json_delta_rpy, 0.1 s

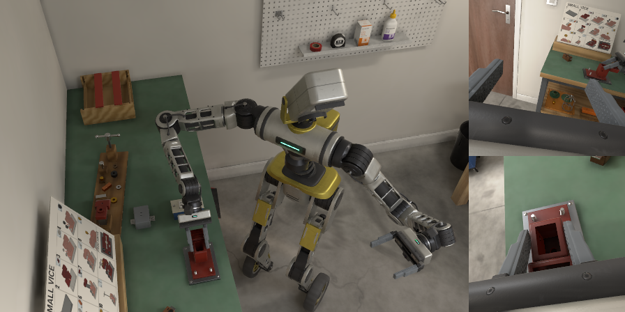R 511 -120 84, 53 56 -64, 72 -69 -1, 44. L 328 445 250, 82 -57 -7, -58 -81 -4, 110. Base. Camera 1241 494 1497, -59 -38 -71, -55 84 0

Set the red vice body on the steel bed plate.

{"right": {"position": {"x": 0.0, "y": 0.0, "z": -1.3}, "grip": 0.30}}
